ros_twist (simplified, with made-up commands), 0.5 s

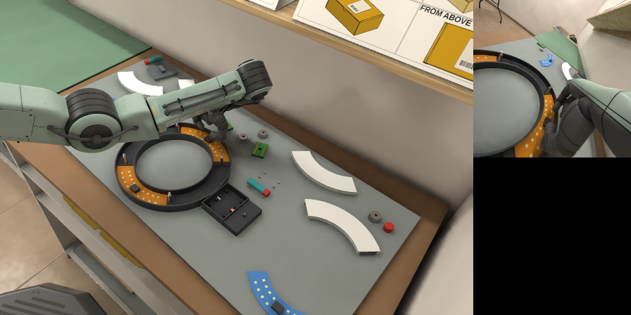R 556 -447 814, 0 1 -100, 53 85 1, 17, tips 22 31 128, 23 81 131, 8 53 89, -14 48 79. Base. Camera -176 -660 1510, 68 12 -72, 22 -97 5

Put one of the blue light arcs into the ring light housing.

twist: {linear: {x: -0.103, y: -0.096, z: 0.023}, angular: {x: 0.00, y: 0.00, z: -0.90}}
gripper: {position: 0.017}
thumb: {thumb_x: 0.000, thumb_y: 0.000, thumb_z: 0.000}
index: {index_x: 0.000, index_y: 0.000, index_z: 0.000}
middle: {middle_x: 0.000, middle_y: 0.000, middle_z: 0.000}
ring: {ring_x: 0.000, ring_y: 0.000, ring_z: 0.000}
cmd_vel: {linear: {x: 0.000, y: 0.000}, angular: {z: 0.000}}
